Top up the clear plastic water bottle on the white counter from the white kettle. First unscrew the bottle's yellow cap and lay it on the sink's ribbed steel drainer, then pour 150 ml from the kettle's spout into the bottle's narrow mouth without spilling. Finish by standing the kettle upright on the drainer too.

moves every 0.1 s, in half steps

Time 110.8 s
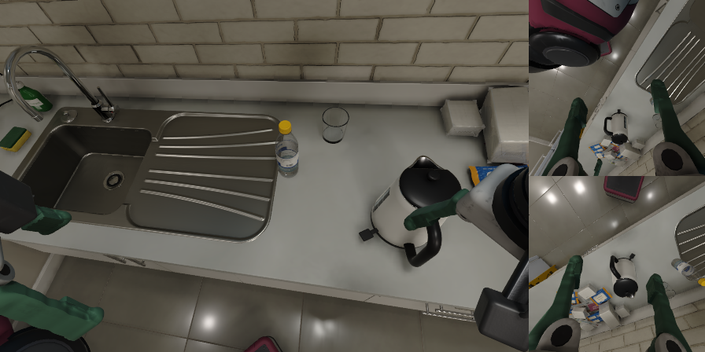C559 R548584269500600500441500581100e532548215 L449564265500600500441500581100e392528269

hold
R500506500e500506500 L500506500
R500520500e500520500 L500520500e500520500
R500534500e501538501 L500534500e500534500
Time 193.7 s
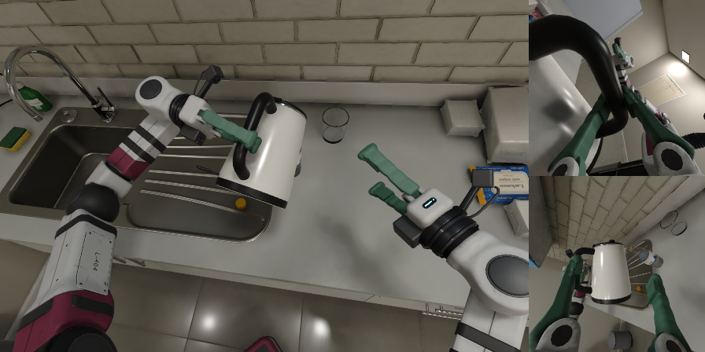C559 R536603312452523585532595493100e537606213 L489593322586507449490405471013e408610303

hold
hold
hold
hold
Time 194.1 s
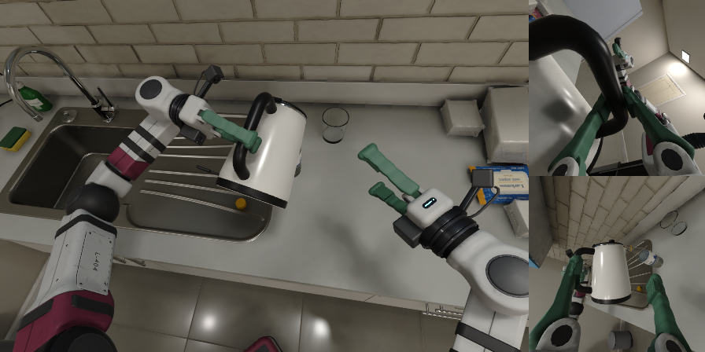C559 R536603312452523585532595493100e537606213 L489593322586507449490405471013e408610303

hold
hold
L497494491504500499500
L497496489507500496500
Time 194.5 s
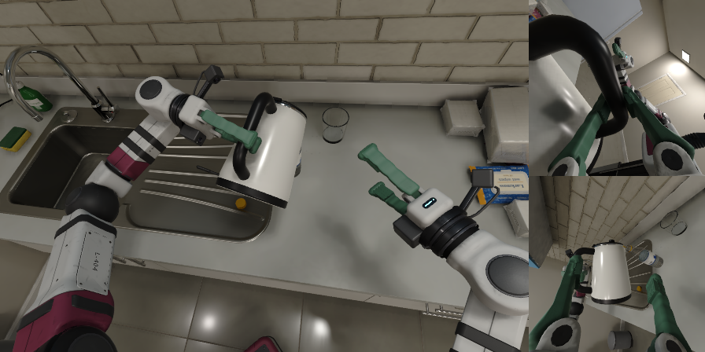C559 R536603312452523585532595492100e537606213 L489593321586507449490405470013e408610303

L495498486510500496500
L493500481513502496500
L493502476517502495500
L493506470520500492500
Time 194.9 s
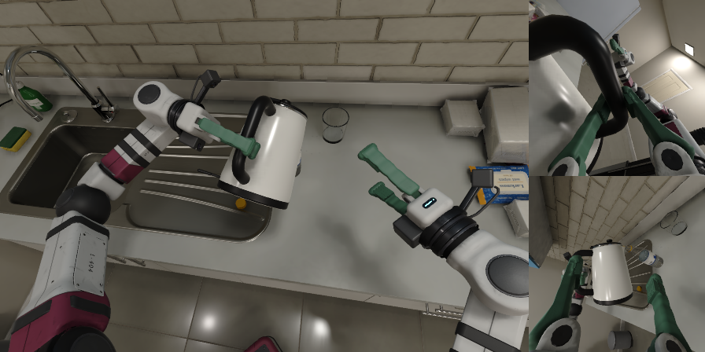C559 R536603312452523584532595493100e537606213 L488594319586508449486409462013e404609302

L495508466523500492500
L499512462526500492500
L503514463526500489500
L509518466526502489500
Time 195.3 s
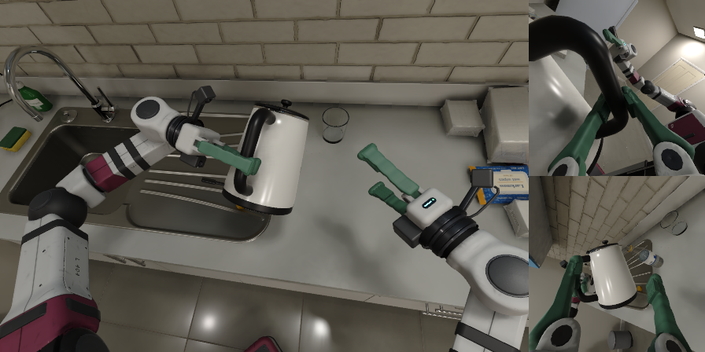C559 R536603311452523584532595493100e537606213 L488598312587510451480418447013e396605299

L512522472528502489500
L513524476527502488500
L512526483526502489500
L510528487527502488500
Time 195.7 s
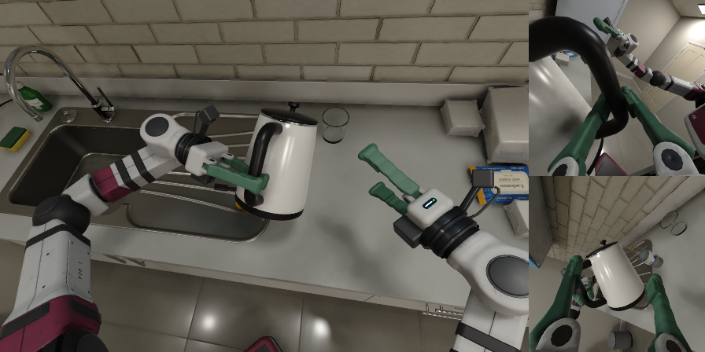C559 R536603312452523585532595492100e537607213 L491605307587511452473430434013e396610297

L509528492527502488500
L507528493527502488500
L510530493530502488500
L511530492530502488500
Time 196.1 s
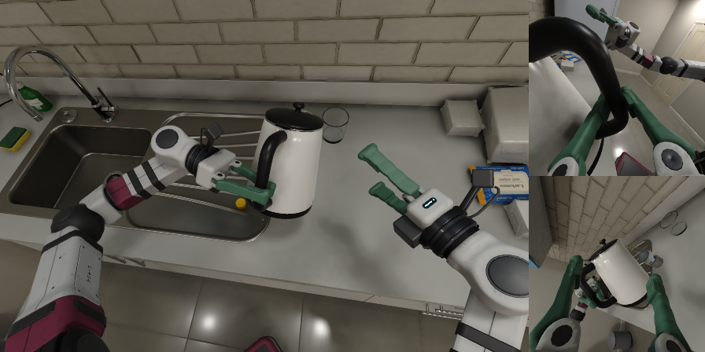C559 R536603312452523585532595492100e537606213 L494613306587512453466446423014e399618296

L513532490527502488500
L514534489529504486500
L516536488529504486500
L516540488529502486500
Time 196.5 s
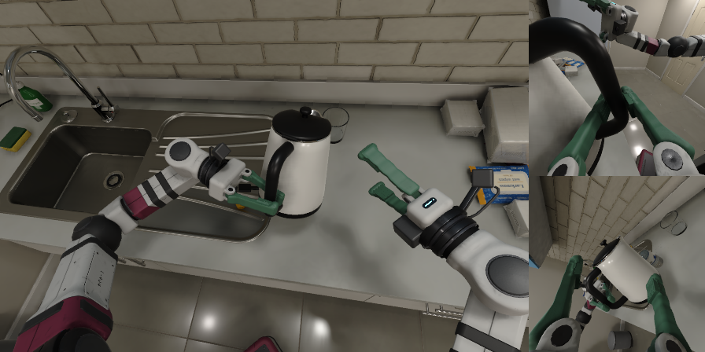C559 R536603312452523585532595492100e537606213 L497620305587513453461461417014e403627294

L516544485529502486500
L517544480531504486500
L520546478531504486500
L523550478530504485500
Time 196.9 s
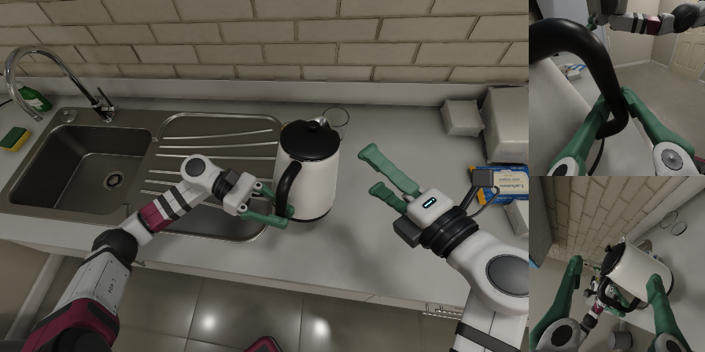C559 R536603312452523585532595492100e537606213 L502633302587514453455482412014e409636289

L523554475530504485500
L523554472530502485500
L522550473527502488500
L519546476526504489500
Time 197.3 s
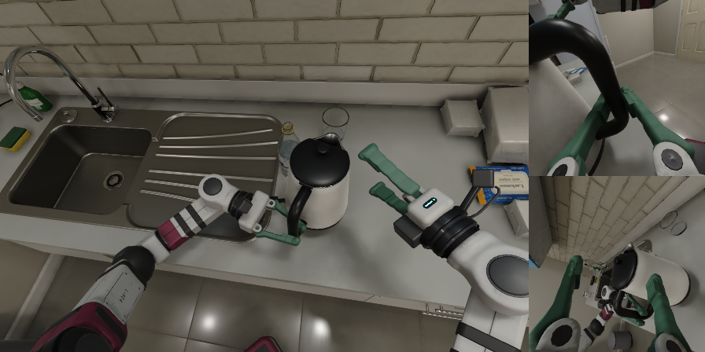C559 R536603312452523585532595492100e537606213 L507646297587513453453501412014e415646282

L516536479523502489500
L513528482520502489500
L509518486516502493500
L504508490513500496500
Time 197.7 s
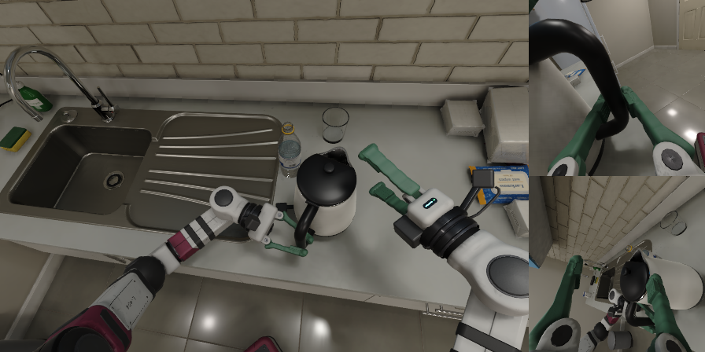C559 R536603311452523585532595493100e537606213 L511654293587514452451511414014e419650278

L500502494
hold
hold
hold
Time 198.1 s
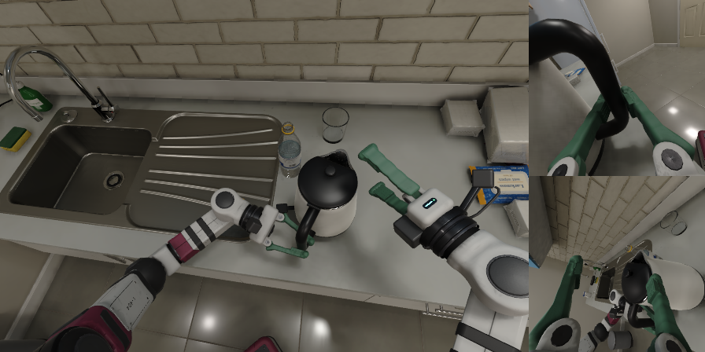C559 R536603312452523585532595493100e537606213 L511655293587515453451512414014e419650278

hold
hold
hold
hold
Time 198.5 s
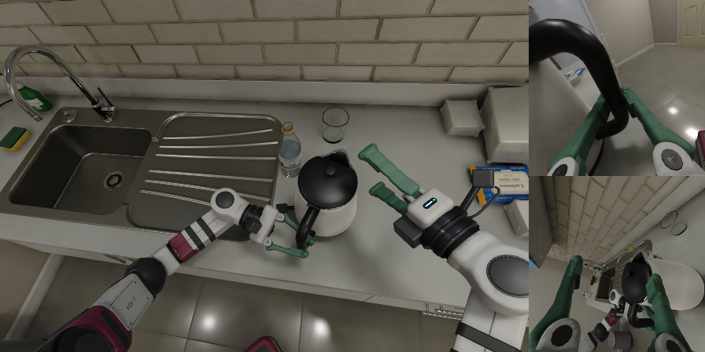C559 R536603312452523585532595493100e537606213 L511655293587515453451512414014e419650278

L499496496
L499500496506500497500
L499504496501500499500
L500508497497500500500
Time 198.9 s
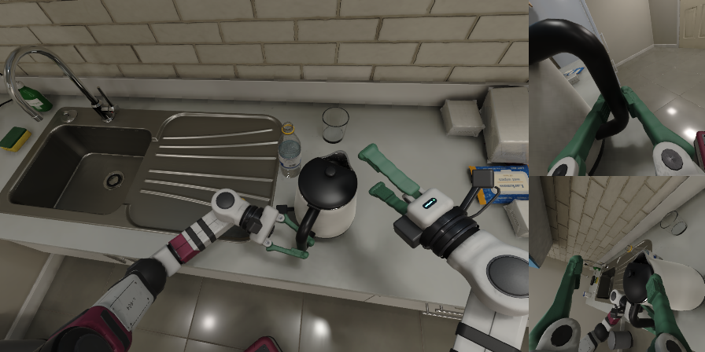C559 R536603311452523585532595493100e537606213 L511656293587515453451510413014e420651277

L499510499496500501500
L499512499497500500500
L499512499499500499500
L499512496501500499500
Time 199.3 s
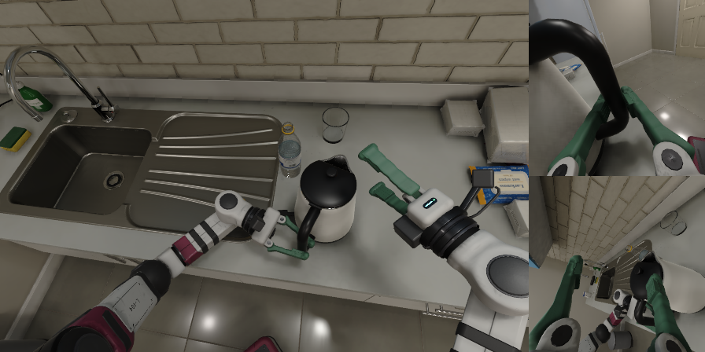C559 R536603312452523585532595492100e537607213 L511660293586513451451501413014e422652277

L499510496504500499500
L497506497504500499500
L497502497
L499504496506500497532
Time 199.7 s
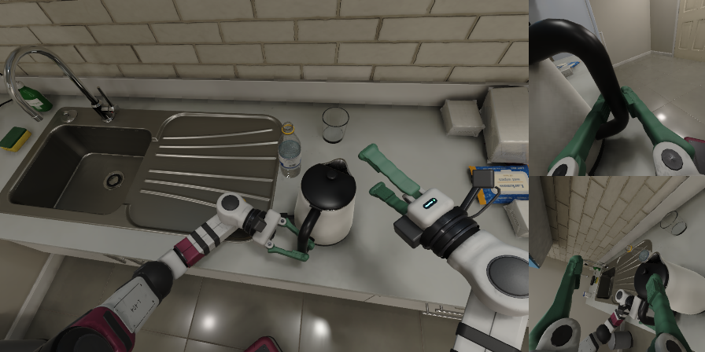C559 R536603311452523585532595493100e537606213 L511663293586513451451498413014e423652276

hold
hold
hold
hold
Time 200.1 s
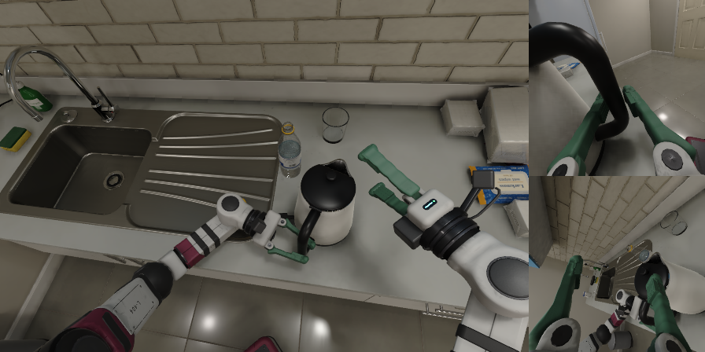C559 R536603311452523585532595493100e537606213 L511663293586513451451500413021e423652276

L499502501
hold
R500500500
hold
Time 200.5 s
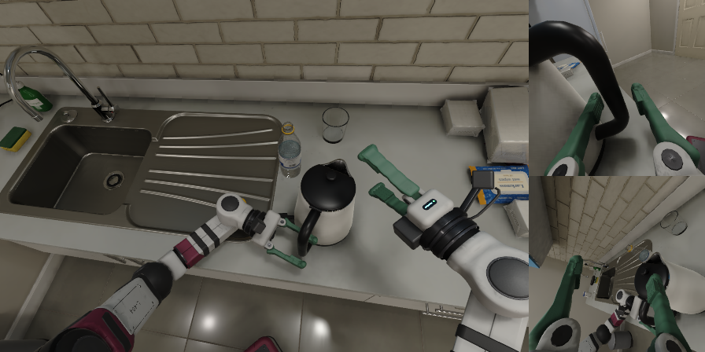C559 R536603311452523585532595493100e537607213 L511663293586513451451501413046e423652276

hold
hold
hold
L500502503
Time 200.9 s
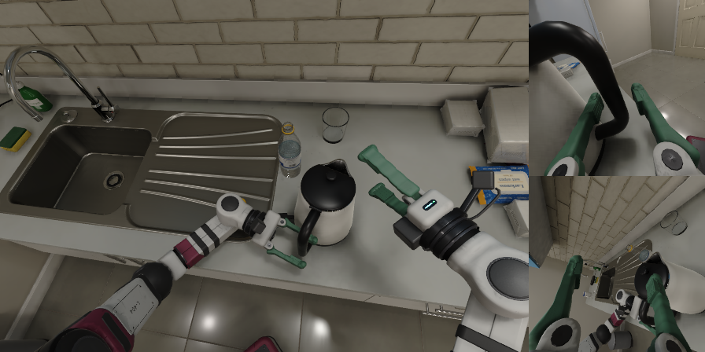C559 R536603311452523585532595493100e537607213 L511663293586513451451501413046e423652276

L501502504
hold
L501500501
L500500500
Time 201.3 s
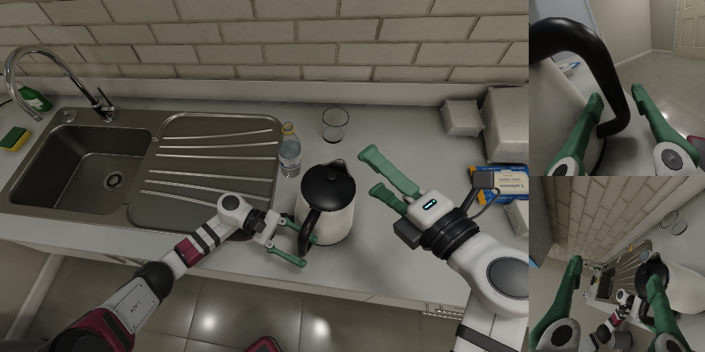C559 R536603311452523585532595493100e537607213 L511664293586513451451501413046e424652276

hold
L497500500
L491498506
L481494510
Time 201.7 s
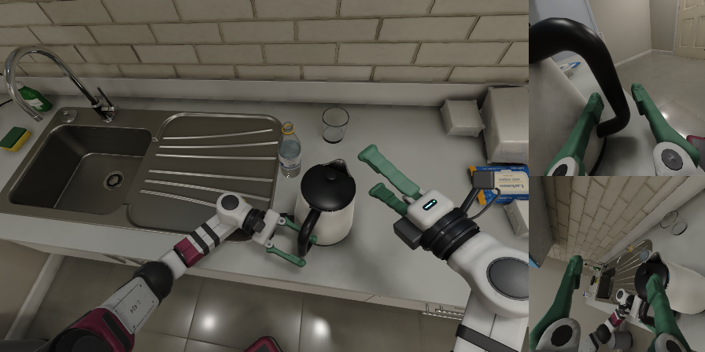C559 R536603311452523585532595493100e537607213 L510664294586513451451501413046e423652277

L470492518
L460490525497498500500
L454486530492494500500
L457482536483488503500
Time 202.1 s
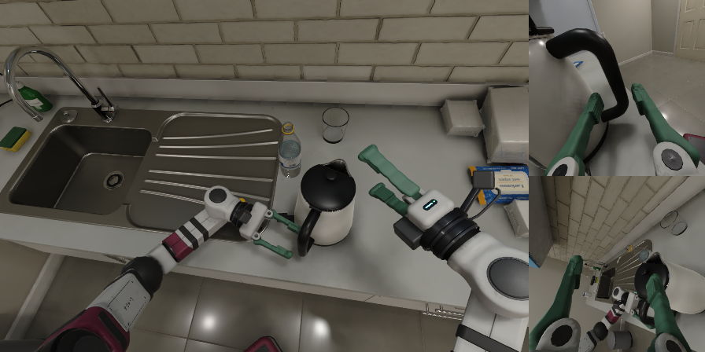C559 R536603311452523585532595493100e537607213 L504662298587512452452499412046e417649279

L464482540473484504500
L471482545465478504500
L478486546457474505500
L484488546453474506507
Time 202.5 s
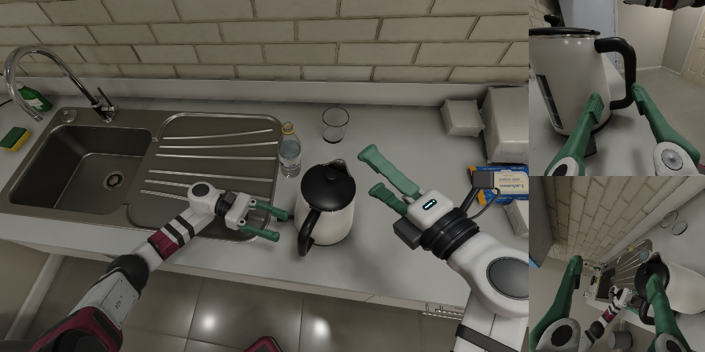C559 R536603311452523585532595493100e537607213 L495658309594504465467473409046e411647279

L488492548452474508500
L491494551452474508514
L493496551452476510500
L496498548452478510521
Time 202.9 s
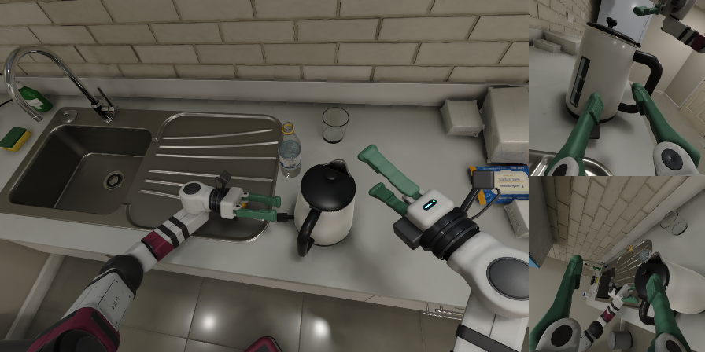C559 R536603311452523585532595493100e537607213 L493656319598501480484443419047e408646279

L501498547450478509500
L502498545449478510516
L501498544449480510500
L502498542450480509507
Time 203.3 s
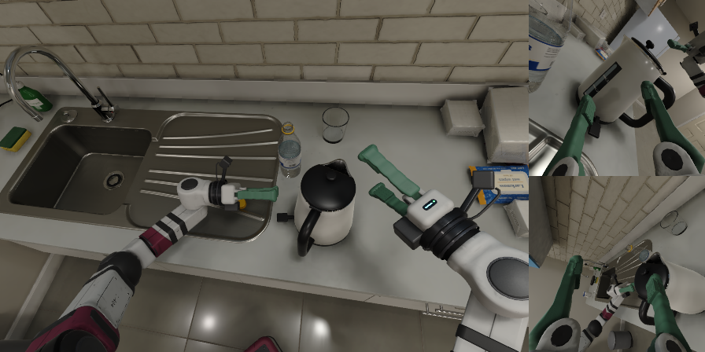C559 R536603311452523585532595493100e537607213 L493656331600505497503413450074e408644281

L504496538449480510500
L504494535449482510510
L499490534450482509500
L497488531449480508510
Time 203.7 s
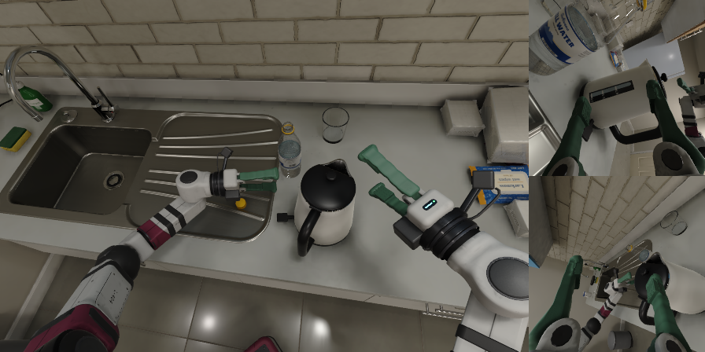C559 R536603311452523585532595493100e537607213 L493655339599513508514402488088e407641284

L497486528449478508500
L494486525450480506500
L491486522449480505500
L488484520449478502500
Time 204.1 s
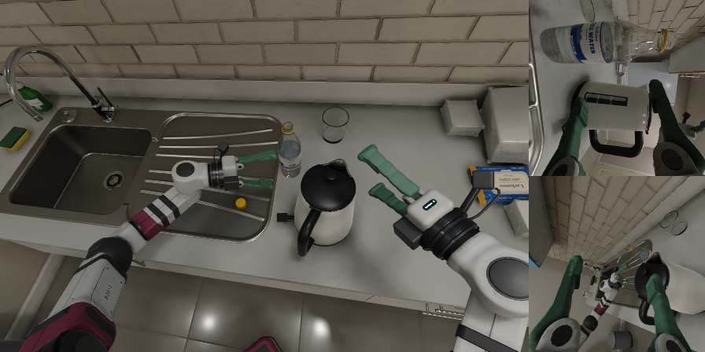C559 R536603311452523585532595493100e537607213 L492652345596523516517406529095e404637287

L487484518449476499500
L486486517449476499500
L486490517451476498500
L488492517451476495500
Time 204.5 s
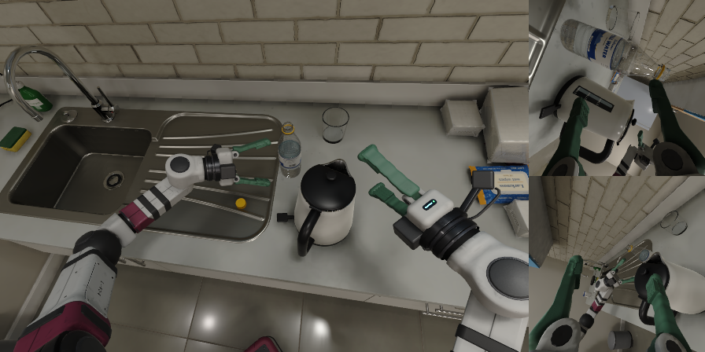C559 R536603311452523585532595493100e537607213 L489649348593529523509421561095e401631289

L491496517449476493500
L493502518451476492500
L495506518452476491500
L500510517452476491500
